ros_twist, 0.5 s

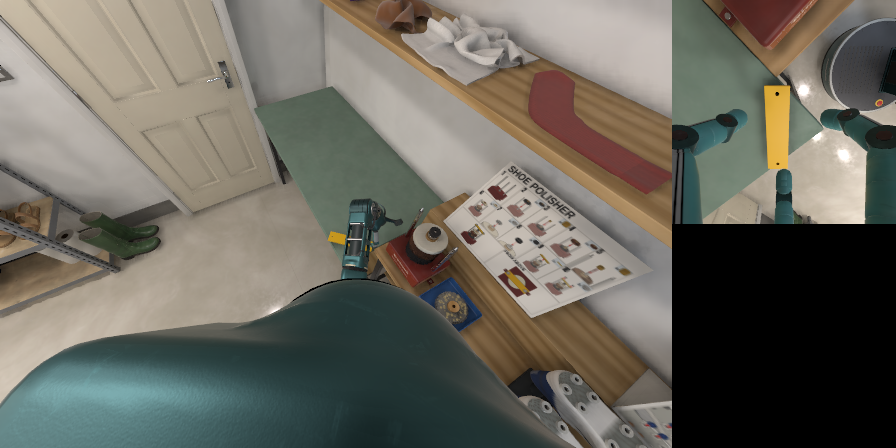R 536 12 155, 0 0 -100, -87 49 0, 84, tips 0 -50 152, 43 25 152, -43 25 153. Camera 95 19 929, 49 14 -86, 27 -96 0

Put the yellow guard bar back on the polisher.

twist: {linear: {x: 0.007, y: 0.093, z: -0.127}, angular: {x: 0.01, y: 0.01, z: 0.69}}
gripper: {position: 0.084}
thumb: {thumb_x: 0.000, thumb_y: 0.000, thumb_z: 0.000}
index: {index_x: 0.000, index_y: 0.000, index_z: 0.000}
middle: {middle_x: 0.000, middle_y: 0.000, middle_z: 0.000}
